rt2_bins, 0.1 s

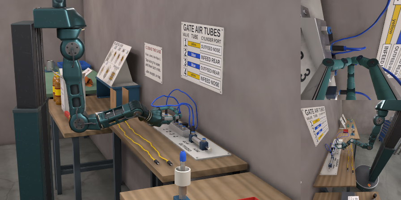R 559 142 102, 94 33 0, 16 -47 87, 5, tips 0 -5 147, 6 4 148, -17 10 152. Base. Camera 398 -2044 697, 1 97 -23, 100 -1 -1

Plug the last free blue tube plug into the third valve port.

0 129 128 124 128 128 128 197 128 128 128 128 128 128 128 128 128 128 128 128
